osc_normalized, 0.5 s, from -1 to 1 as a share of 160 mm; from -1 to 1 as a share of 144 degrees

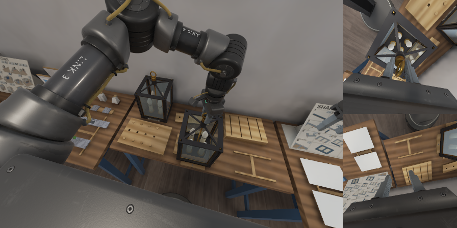R 490 -469 383, 0 0 -100, -1 100 0, 48. L 477 -45 324, -1 0 -100, 91 41 0, 27. Base. Head 14 52. Camera 123 18 769, 60 15 -79, 25 -97 0

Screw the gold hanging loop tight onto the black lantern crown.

[0.000, 0.000, 0.000, 0.000, 0.000, 0.000, 0.14, -0.001, 0.000, -0.015, 0.000, 0.000, 0.000, 0.69, 0.000, 0.000, 0.000, 0.000, 0.000]
